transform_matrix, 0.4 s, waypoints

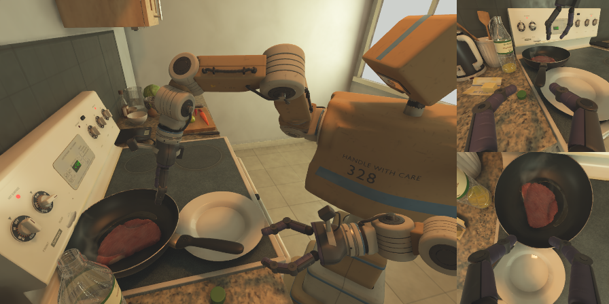R 446 -502 174, 27 -17 -95, -64 -77 -4, 55, tips 0 -36 146, 0 35 147. L 420 -202 138, 41 -87 -28, -91 -43 0, 55, tips 0 36 146, 0 -36 146. Camera 723 -107 552, -72 -47 -51, -54 84 -1
right matrix: 0.722 -0.639 0.265 0.446 -0.618 -0.768 -0.169 -0.502 0.312 -0.042 -0.949 0.174; gripper: 0.055; thumb: 0.000 -0.036 0.146; index: 0.000 0.035 0.147
left matrix: 0.121 -0.905 0.408 0.420 -0.248 -0.425 -0.870 -0.202 0.961 0.004 -0.276 0.138; gripper: 0.055; thumb: 0.000 0.036 0.146; index: 0.000 -0.036 0.146

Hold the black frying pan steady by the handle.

right matrix: 0.775 -0.511 0.373 0.445 -0.458 -0.860 -0.226 -0.548 0.436 0.004 -0.900 0.179; index: 0.000 0.036 0.147
left matrix: 0.087 -0.933 0.348 0.426 -0.224 -0.359 -0.906 -0.229 0.971 0.001 -0.240 0.130; gripper: 0.056; index: 0.000 -0.036 0.147
